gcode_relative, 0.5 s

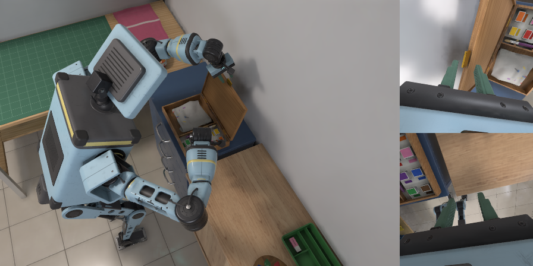R 422 -254 155, 1 0 -100, -1 -100 0, 46. L 676 27 303, 38 1 -93, -93 0 -38, 34. Base. Camera 103 -897 1445, 24 50 -83, 91 -42 1

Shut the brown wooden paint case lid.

T2 G91 G1 X7.4 Y-6.2 Z-21.4 A0.0 B0.0 C0.0 S42.1
